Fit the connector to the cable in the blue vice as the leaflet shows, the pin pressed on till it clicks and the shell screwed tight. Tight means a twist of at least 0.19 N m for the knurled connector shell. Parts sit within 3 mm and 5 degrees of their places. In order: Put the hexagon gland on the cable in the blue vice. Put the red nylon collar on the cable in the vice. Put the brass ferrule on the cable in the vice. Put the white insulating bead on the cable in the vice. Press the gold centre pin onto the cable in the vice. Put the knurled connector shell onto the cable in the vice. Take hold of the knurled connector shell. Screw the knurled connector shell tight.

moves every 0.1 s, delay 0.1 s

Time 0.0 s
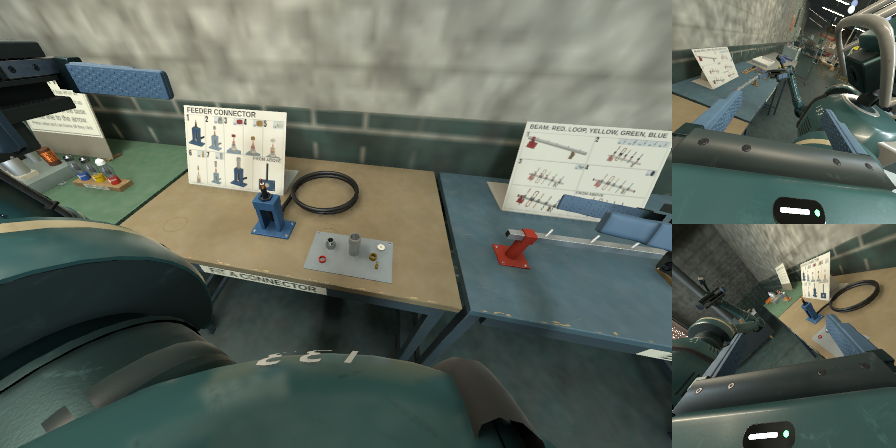C544 R566545296416507554552540576110e595600223 L459513287600507496497492400110e400583306 E528544

hold
B500501500
B500503500
B499506500
B499509500
B499512500
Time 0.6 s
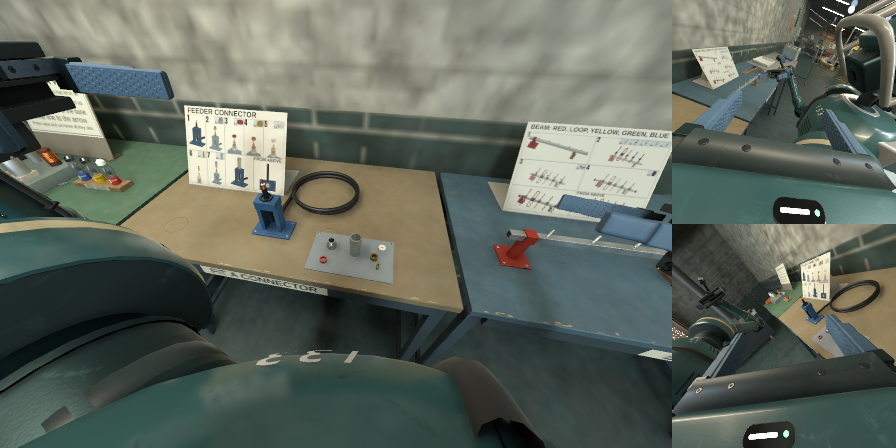C544 R566545296416507554552540576110e595600223 L459513287600507496497492400110e400583306 E528544

B498515500
B498518500
B498520501
B498523501
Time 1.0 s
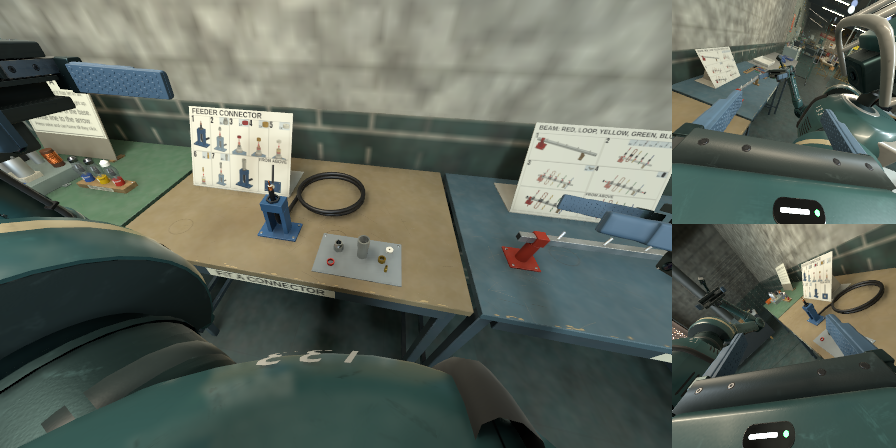C544 R566545297416507554552540576110e595600224 L459513287600507496497492400110e400583306 E528544

B497525500
B497527500
B497530500
B497532500
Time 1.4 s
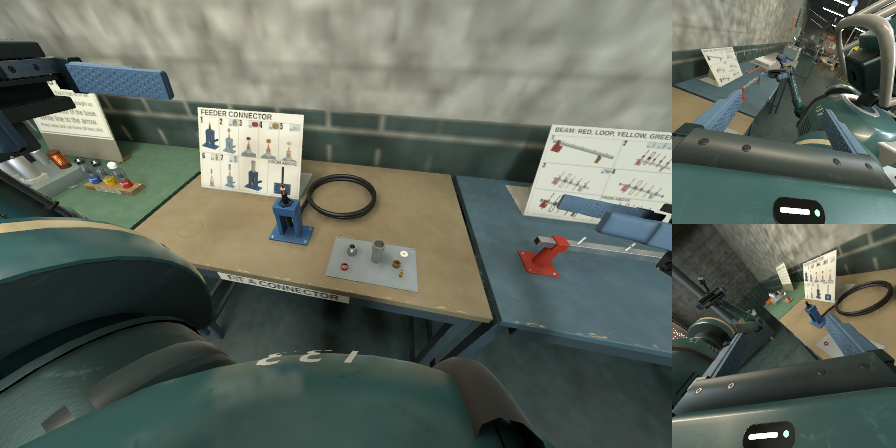C544 R566545297416507554552540576110e595600224 L459513287600507496497492400110e400583306 E528544

B496533500
B496534501
B496536501
B496537500
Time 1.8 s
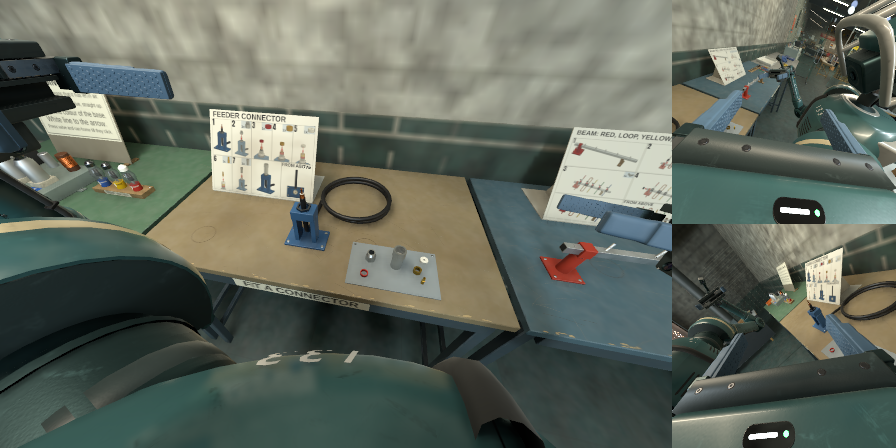C544 R566545297416507554552540576110e595600224 L459513287600507496497492400110e400583306 E528544

B496538500
B496538501
B496538501
B496539500
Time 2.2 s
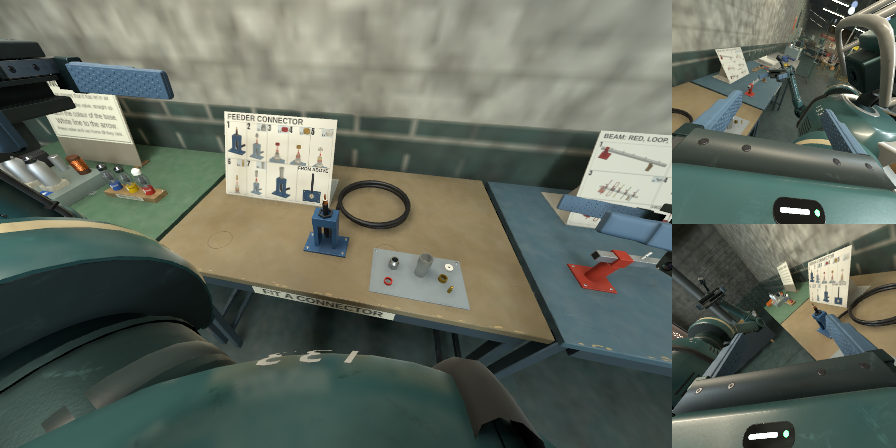C544 R566545297416507554552540576110e595600223 L459513287600507496497492400110e400583306 E528544

B496539500
B496538501
B496538501
B496537500
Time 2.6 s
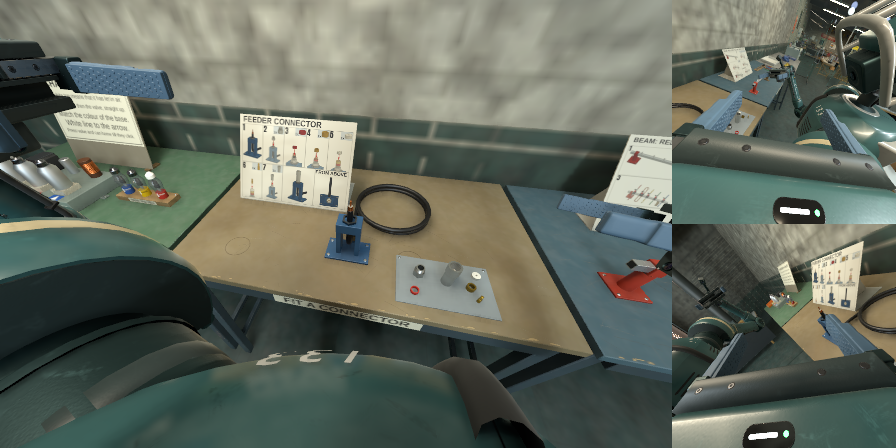C544 R566545296416507554552540576110e595600223 L459513287600507496497491400110e401583306 E528544

B496536500
B497534500
B497533501
B497532501
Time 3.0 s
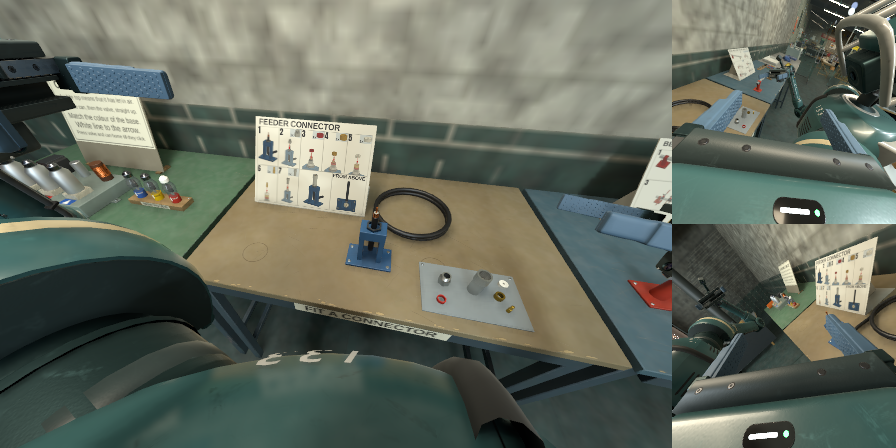C544 R566545297416507554552540576110e595600223 L459513287600507496497492400110e401583306 E528544

B496530500
B497528500
B497525500
B498523500
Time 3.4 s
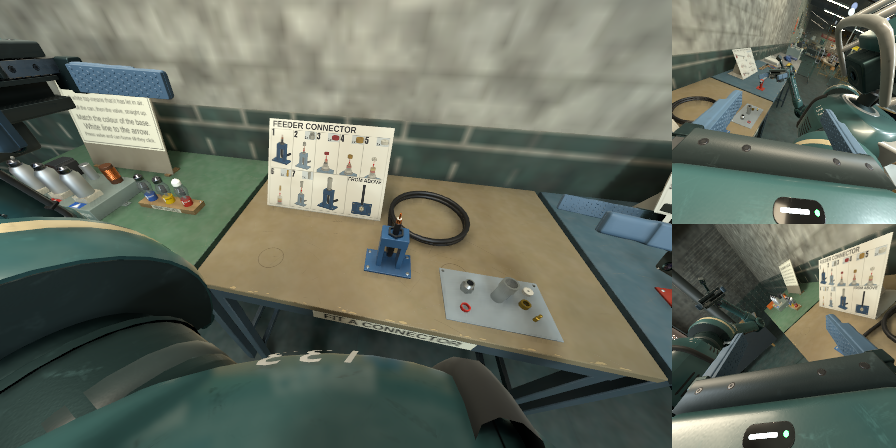C544 R566545297416507554552540576110e595600223 L459513287600507496497492400110e401583306 E528544

B498521500
B498518501
B498515501
B499512500
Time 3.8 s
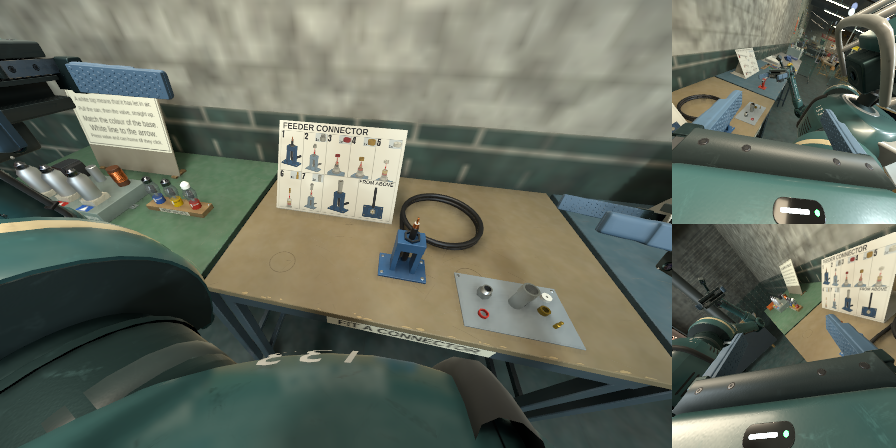C544 R566545296416507554552540576110e595600223 L459513287600507496497491400110e401583306 E528544

B499510500
B499507500
hold
hold
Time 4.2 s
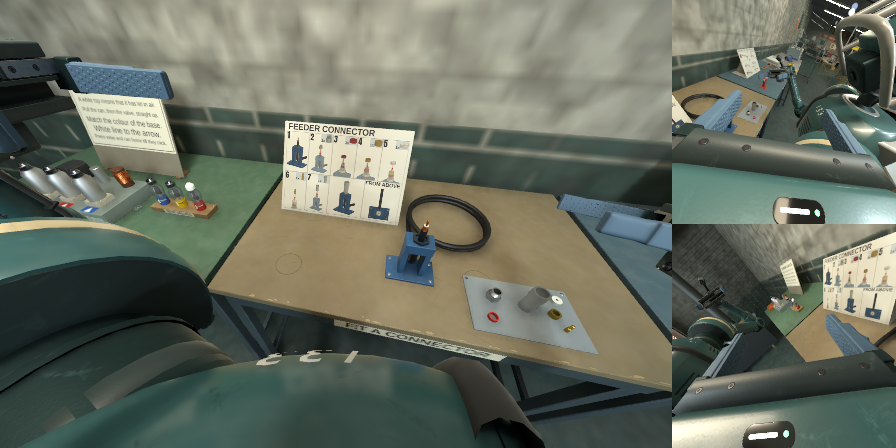C544 R566545296416507554552540576110e595600223 L459513287600507496497491400110e401583306 E528544

hold
hold
hold
hold
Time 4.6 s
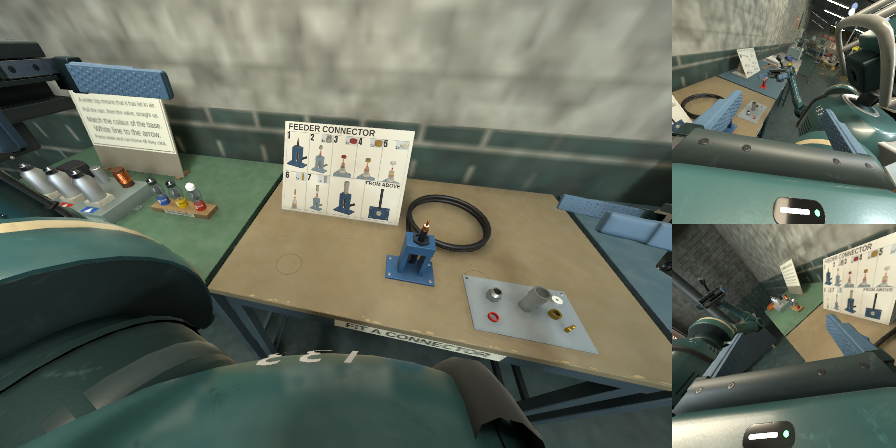C544 R566545297416507554552540576110e595600223 L459513287600507496497492400110e400583306 E528544

hold
E494500
E472501
E440503
E407505
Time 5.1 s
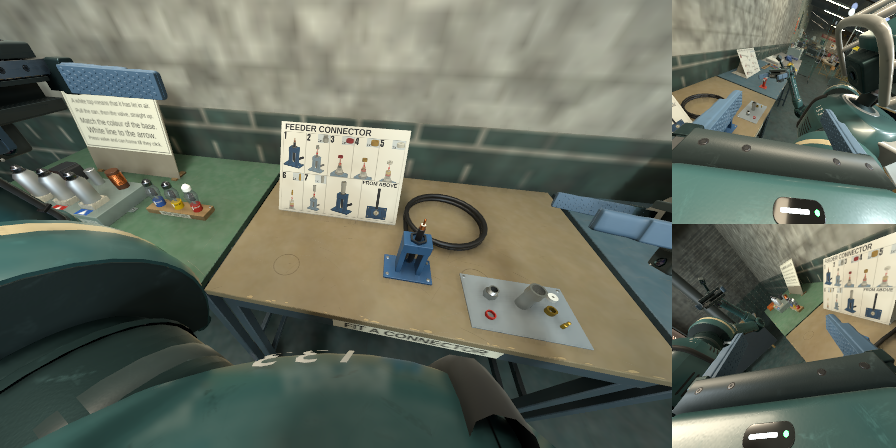C544 R564545299414507551549540577110e595600227 L457513286600507500500492400110e398583303 E526544

E383506
E373506
E379505
E401504
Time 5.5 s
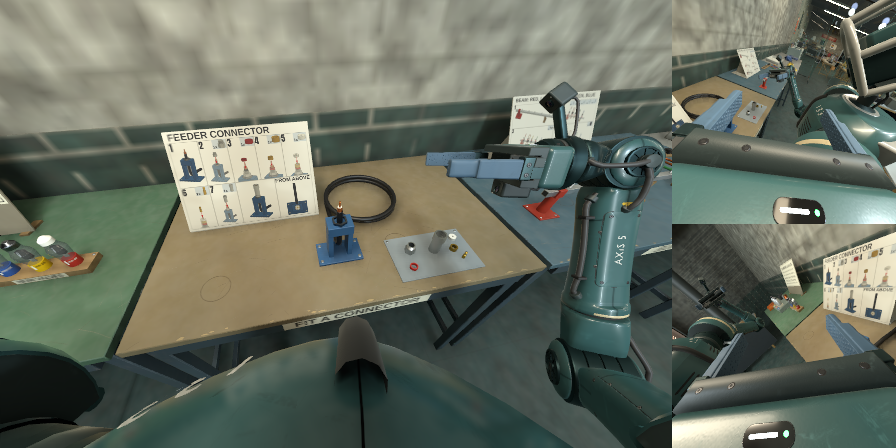C546 R525544322401507508510540591110e585599271 L435513264590507544544492411110e375582253 E500546

E435503
hold
hold
hold
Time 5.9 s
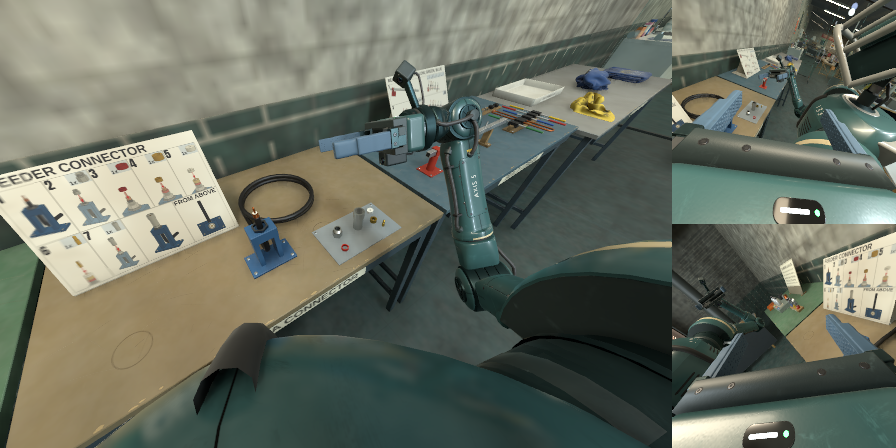C547 R491544327404507473478540589110e565599300 L426512241569507572572492431110e373582210 E480546

hold
hold
hold
R498507507501503497493
R495514516502506494480
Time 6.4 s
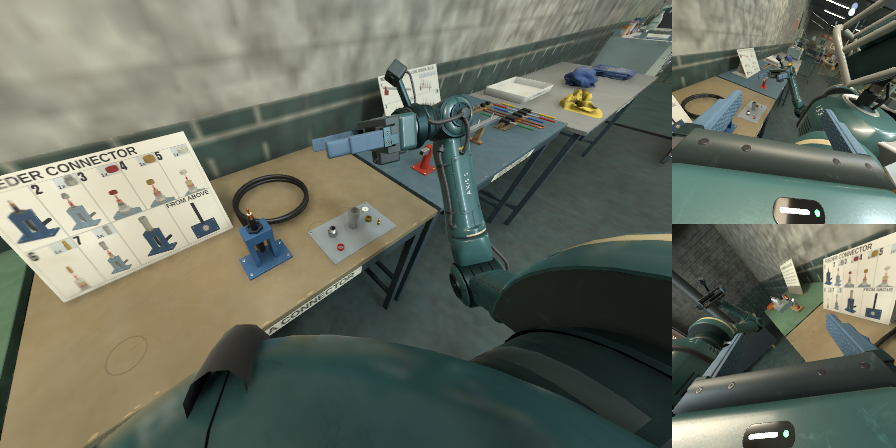C547 R490544328404508472478540589109e564599301 L426512240568507573573492432110e373582209 E479547

R493522523503509491500
R492528528503511489482
R493531529503512488500
R495531528504513488485
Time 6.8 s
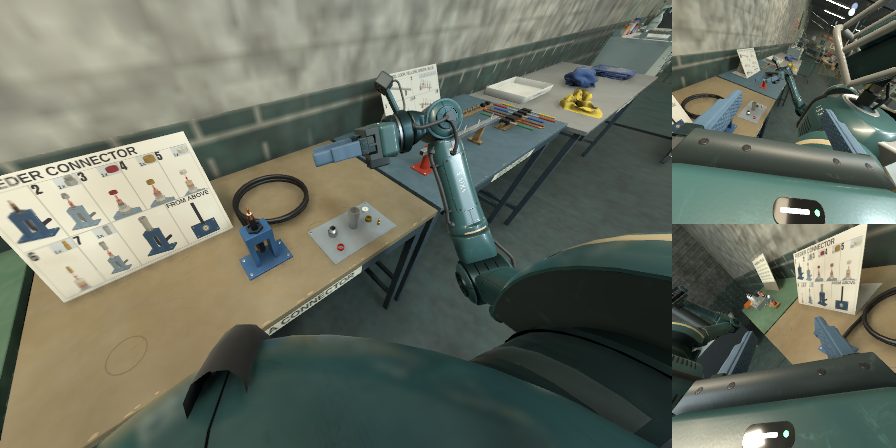C547 R487555338403523487497539592078e566597302 L426512240568507573573492432110e373582209 E479547

R497532525504513488500e505500498
R499533522503512488493
R500533520503512488500
R502534518504513488495
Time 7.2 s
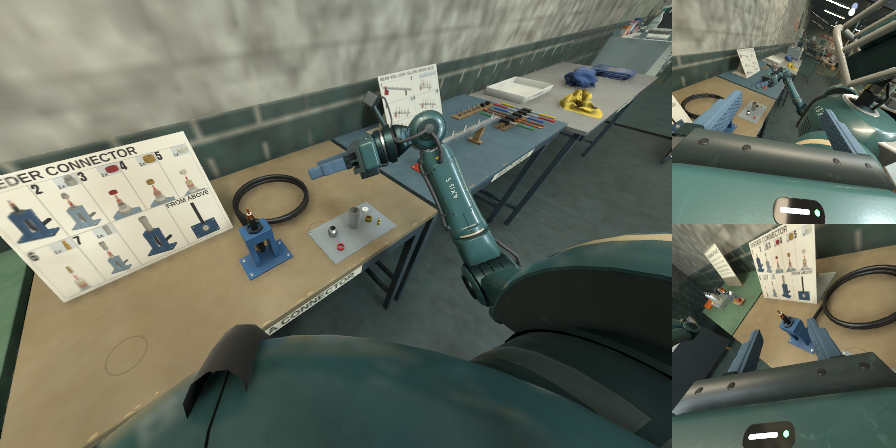C547 R486569349409540506520532592062e569597301 L426512240568507573573491432110e373582209 E479547

R505535515504513488500
R507536513504512488497
R509538512504512488500e506506489
R510542511503512488495e504508486
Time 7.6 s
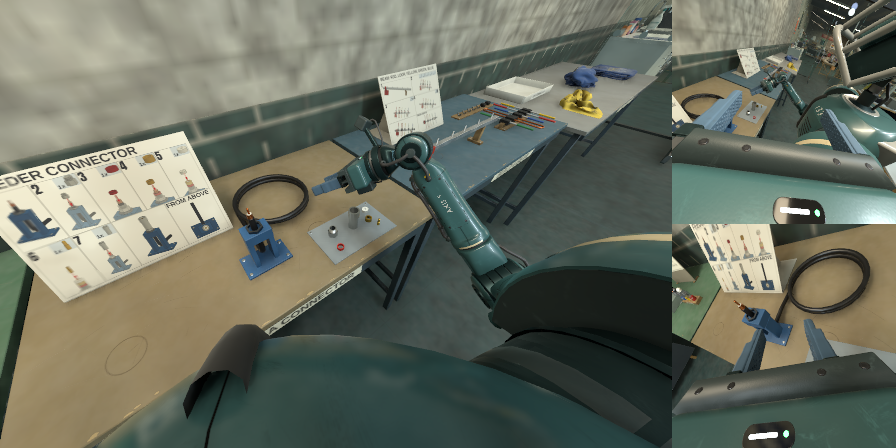C547 R488585356421555526543521588054e573598298 L426512240568507573573492432110e373582209 E479547

R509543511503511489500e503508487
R508541511504511489500e501508488
R507539510503511489500
R506536510502510491500
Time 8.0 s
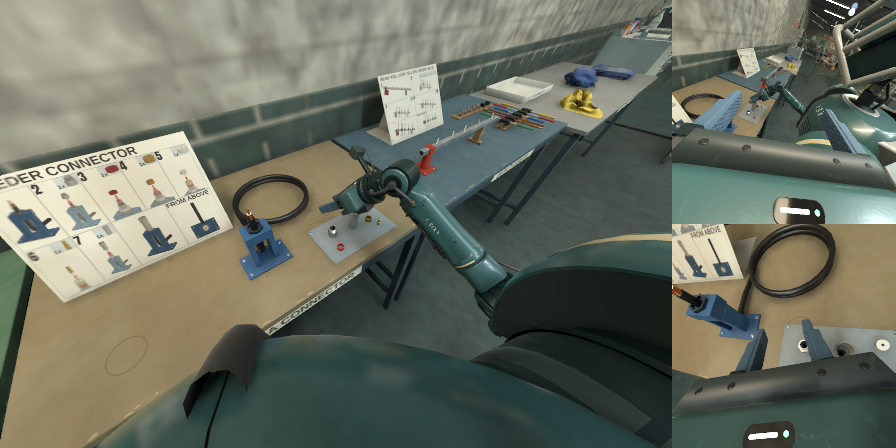C547 R492603361437566541560508580049e574601292 L426512240568507573573492432110e373582209 E479547

R504531509502507493500
R502522506502504495500
R501512503
hold
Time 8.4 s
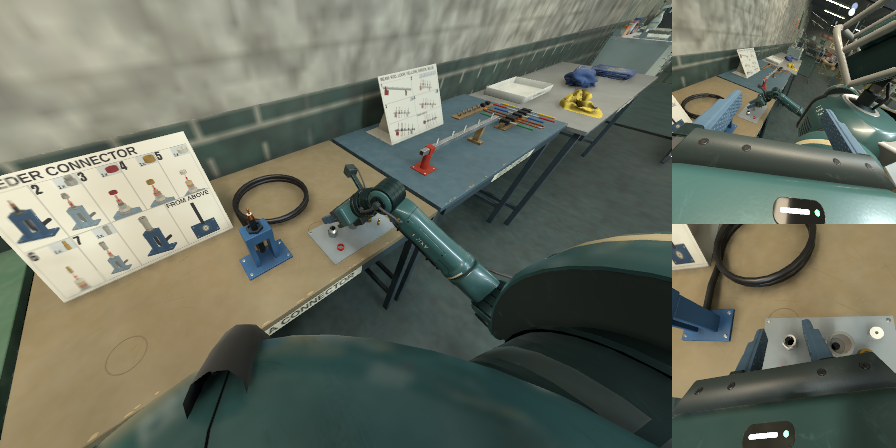C547 R494615364448570548567500574049e573604289 L426512240568507573573491432110e373582209 E479547

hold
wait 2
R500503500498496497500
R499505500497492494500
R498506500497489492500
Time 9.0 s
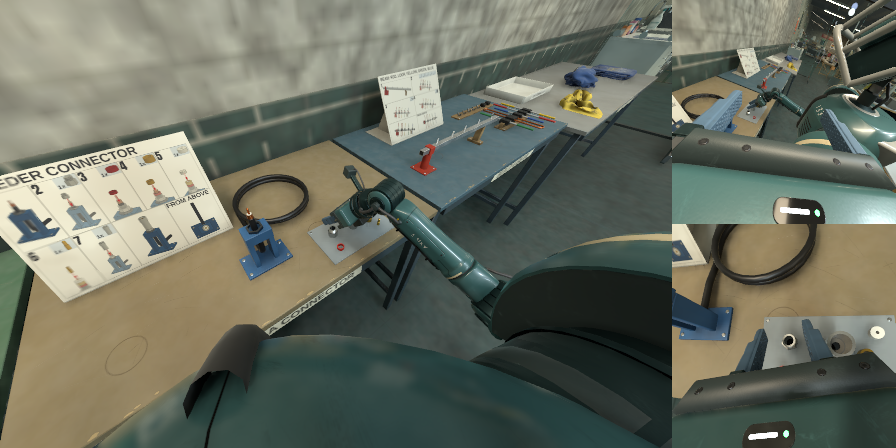C547 R494616364448572546566500575049e573603290 L426512240568507573573492432110e373582209 E479547

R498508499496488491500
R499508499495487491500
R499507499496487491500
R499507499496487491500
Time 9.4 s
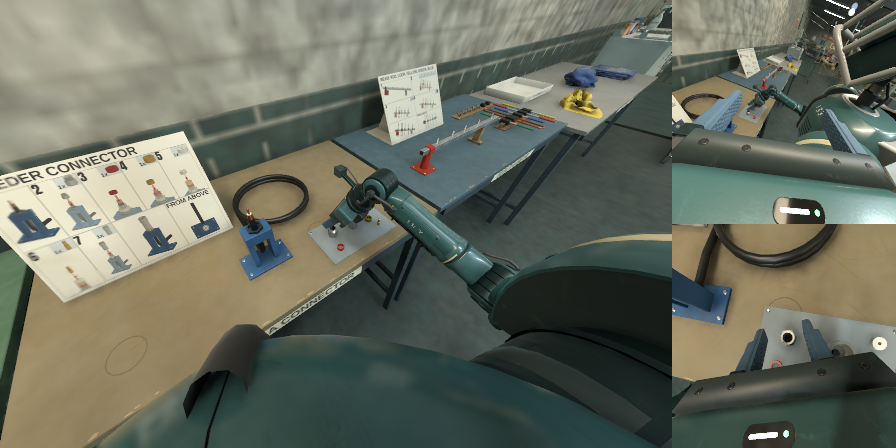C547 R493619364451581532551497586049e571599297 L426512240568507573573492432110e373582209 E479547

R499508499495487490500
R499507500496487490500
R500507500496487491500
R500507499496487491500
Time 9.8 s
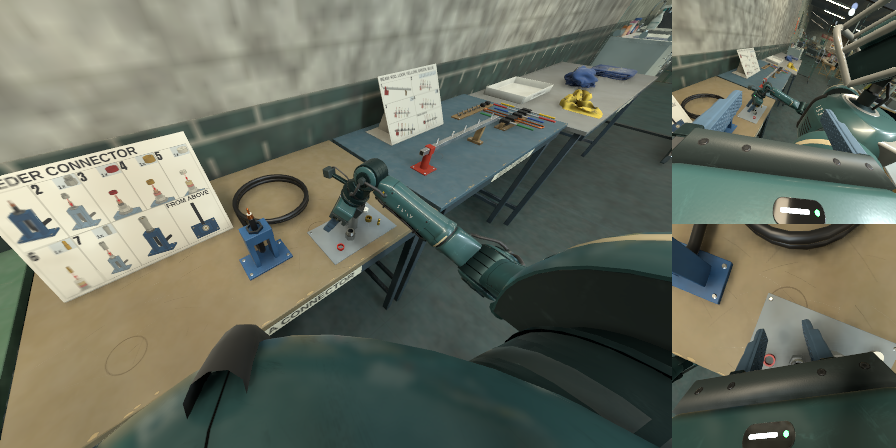C547 R492623364458589517532497595049e568594304 L426512240568507573573491432110e373582209 E479547

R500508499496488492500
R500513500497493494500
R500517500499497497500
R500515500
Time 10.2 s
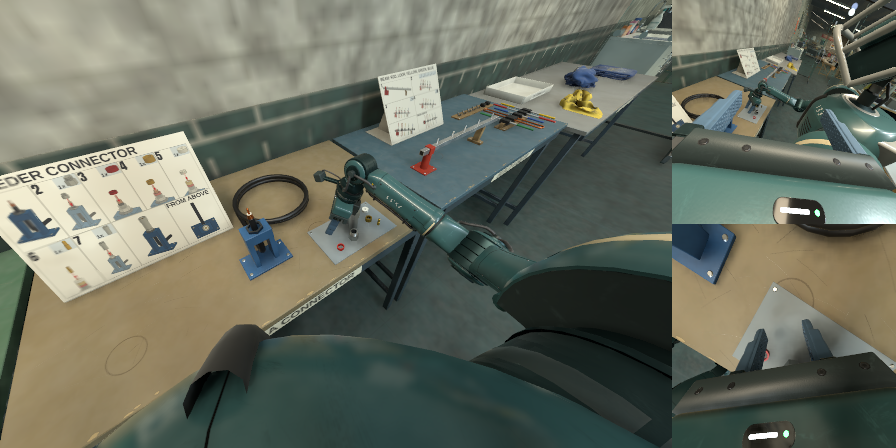C547 R492627364467594505516500599049e563591309 L426512240568507573573491432110e373582209 E479547

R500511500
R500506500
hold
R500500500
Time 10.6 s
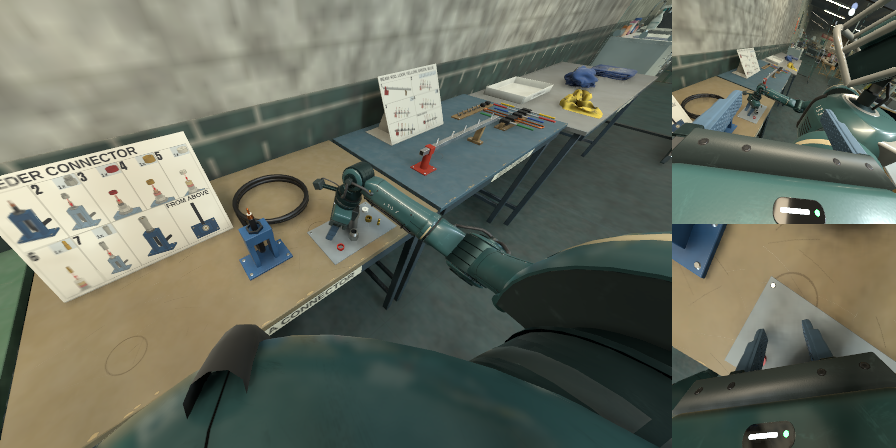C547 R492632363468594505515500599049e563592308 L426512240568507573573492432110e373582209 E479547

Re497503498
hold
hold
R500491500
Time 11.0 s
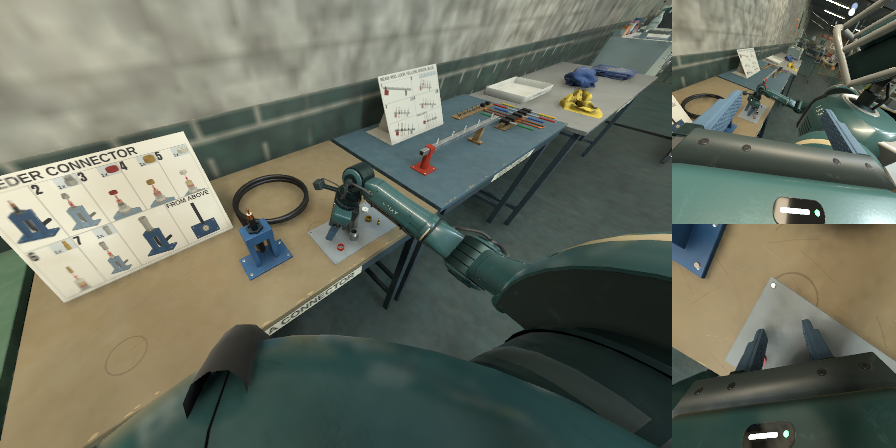C547 R492632363467594505515500599049e562593308 L426512240568507573573492432110e373582209 E479547

R501480500
R504471500
R508466499
R514463498
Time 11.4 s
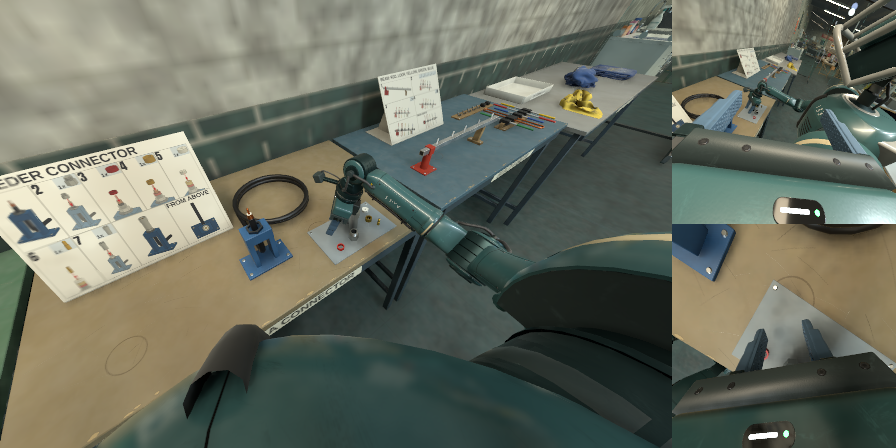C547 R493624363467594505515500599049e563591309 L426512240568507573573491432110e373582209 E479547

R519464498
R519472498
R514481498
R507491499
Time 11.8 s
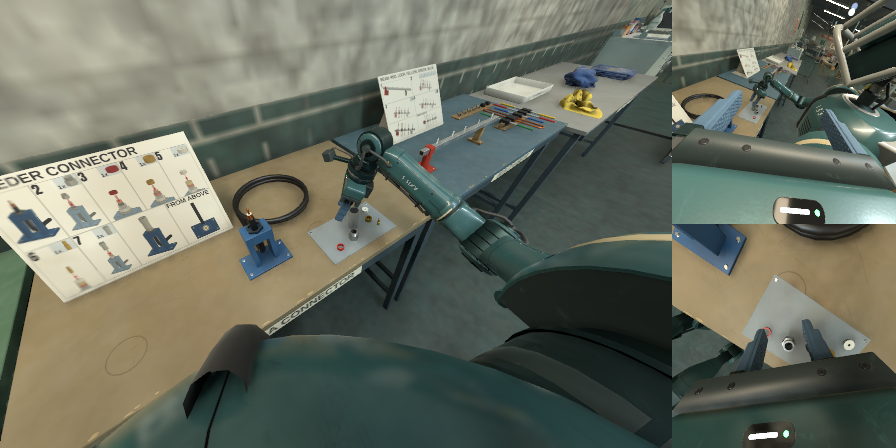C547 R500609362467594506515499599049e569586311 L426512240568507573573492432110e373582209 E479547

R502497500
hold
hold
hold
R501501499501505502500e502506495
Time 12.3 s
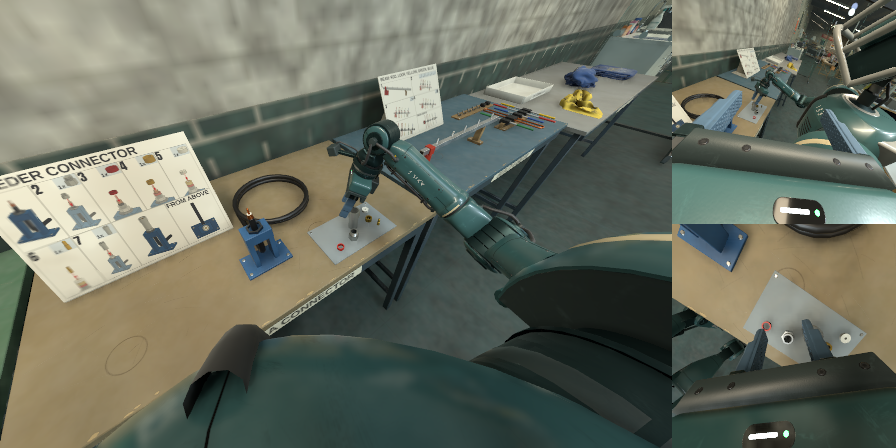C547 R502607362467594505515500599049e570585312 L426512240568507573573491432110e373582209 E479547

R502501499502510504500
R504501499503513506500
R504500500504514507500
R503501500504514506500
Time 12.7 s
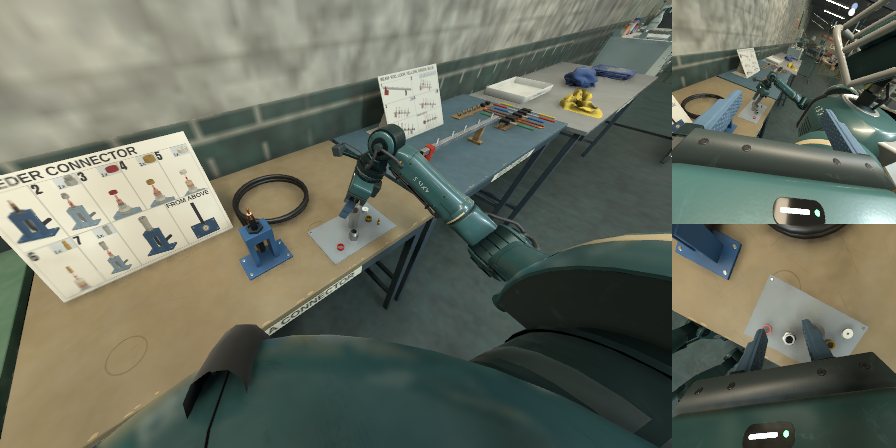C547 R503607362463592512528498596049e573588308 L426512240568507573573491432110e373582209 E479547

R504501500504514506500
R504502499504515507500
R504502499504515507500
R504502500504514506500e506512483
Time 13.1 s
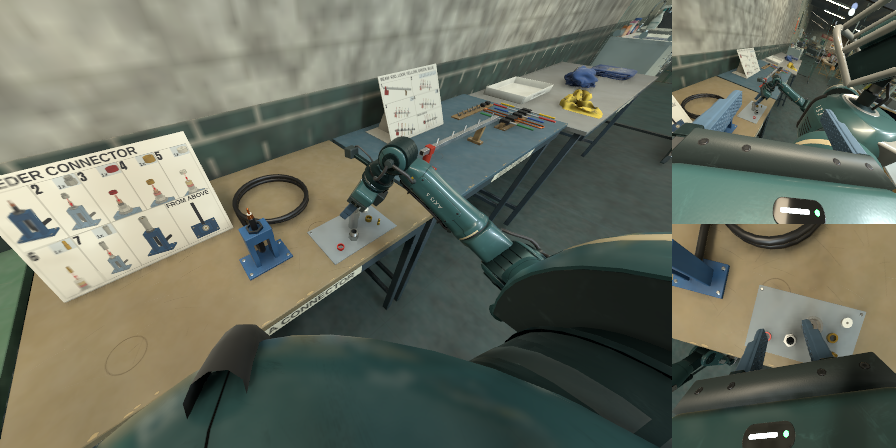C547 R505608362459587527549496587049e578592301 L426512240568507573573492432110e373582209 E479547

R504503500504514506500
R504504499504514506500
R505504499504514506500
R505504500504515506500
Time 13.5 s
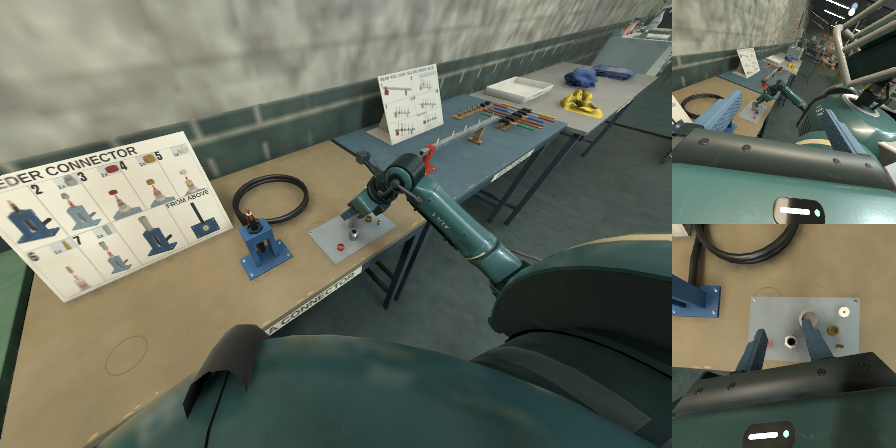C547 R507609361459581542567496574049e581596294 L426512240568507573573492432110e373582209 E479547

R505504500504515506500
R504504499504513506500
R503503500504511505500
R502502500502506503500
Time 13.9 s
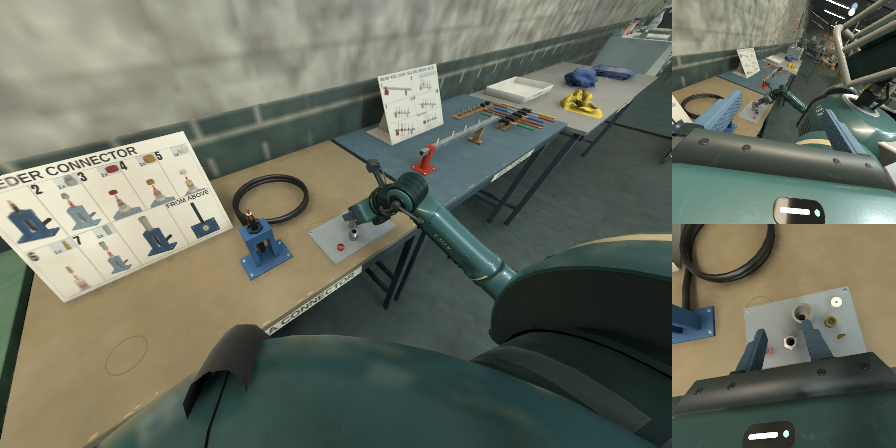C547 R509611361462574555582499558049e582601286 L426512240568507573573492432110e373582209 E479547

hold
hold
hold
hold
R500509500498501499500
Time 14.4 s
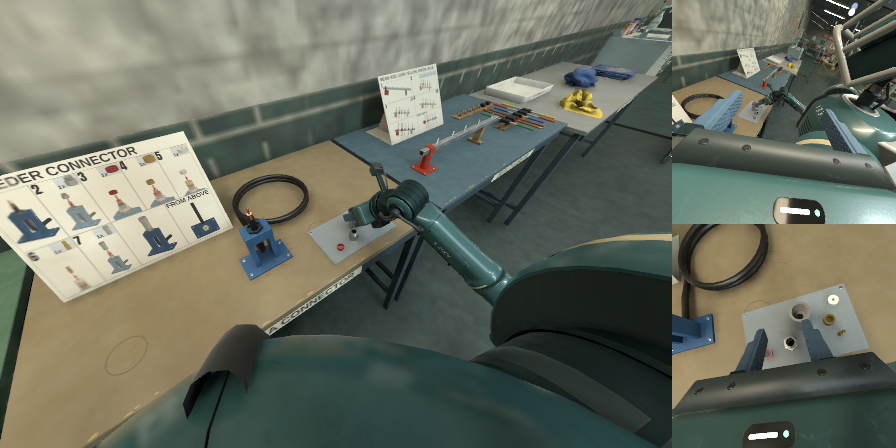C547 R510611361463572559585500553049e581603284 L426512240568507573573492432110e373582209 E479547

R500520501496501497500
R499528501495501496500
R499531501495501497500
R500530500496500498500
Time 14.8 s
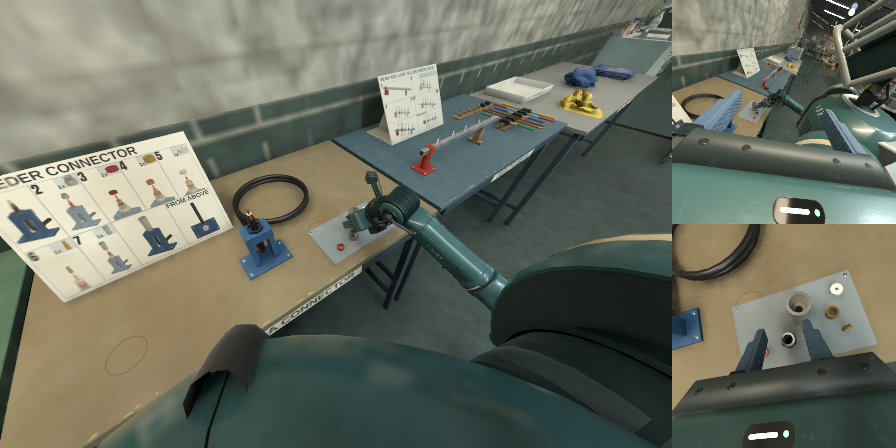C547 R509620362467577555585500552049e580603284 L426512240568507573573491432110e373582209 E479547

R501525500498500499500
R500518499
R500512499
R500507500
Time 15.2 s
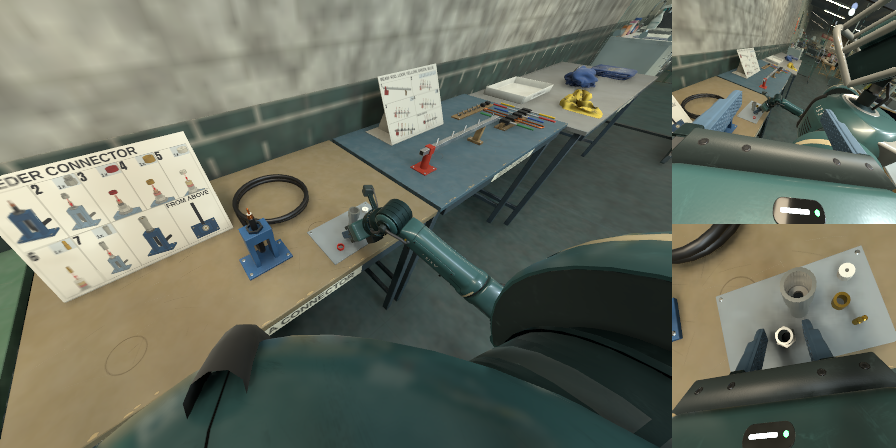C547 R509630361468579552586500552049e579605282 L426512240568507573573492432110e373582209 E479547

hold
hold
hold
R500499500500500500460
R500499500500500500460
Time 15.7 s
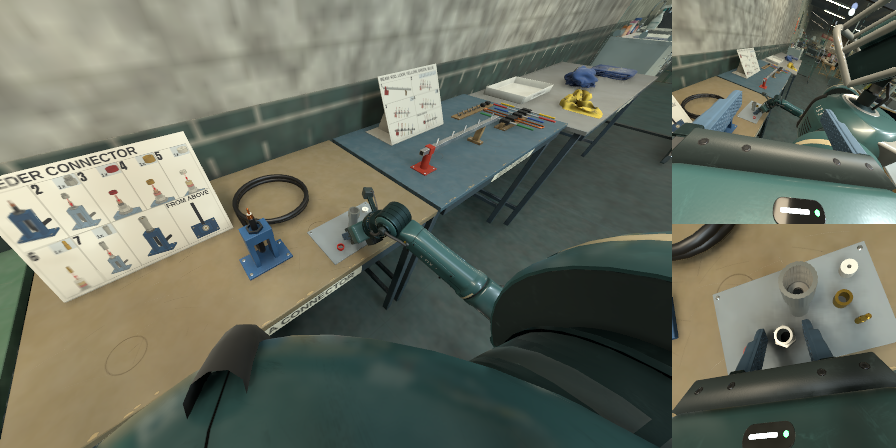C547 R509632362468579552586500552049e579605281 L426512240568507573573492432110e373582209 E479547

R500500500500500500460
R500500500500500500464
hold
hold
